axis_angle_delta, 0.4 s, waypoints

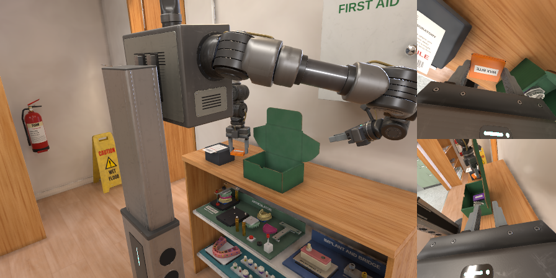R 536 -297 227, -1 92 -39, 100 0 -1, 26. L 462 149 88, 1 0 -100, 40 -92 0, 69. Base. Camera -455 -799 582, 58 75 -31, 78 -63 -7

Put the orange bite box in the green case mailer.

right position: 0.0 0.0 0.0; rotation: -0.46 -0.25 0.85 0.2
left position: -0.8 -5.8 5.0; rotation: 0.00 -0.01 1.00 21.9; gripper: 6.7
base: 0.0 0.0 0.0
